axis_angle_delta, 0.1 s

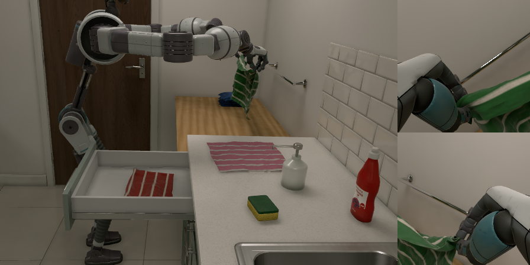R 822 -207 1186, 23 41 -88, 94 13 31, 0, tips 22 50 151, 30 69 154, 6 68 153. L 886 192 1186, 30 -10 -95, -91 29 -31, 0, tips 22 -50 151, 30 -70 154, 6 -68 153. Base. Camera 31 -2035 1503, 25 91 -33, 97 -25 5

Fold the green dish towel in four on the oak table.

right position: -0.1 0.0 0.1; rotation: -0.25 -0.92 -0.31 0.2; thumb: 0.0 0.5 -0.2; index: 0.0 -0.5 -0.2; middle: 0.0 0.1 0.0
left position: -0.1 -0.1 0.1; rotation: 0.15 -0.95 0.28 0.1; gripper: 0.0; thumb: 0.1 -0.6 -0.2; index: 0.0 0.4 -0.2; middle: 0.0 0.1 -0.1
base: 0.0 0.0 0.0
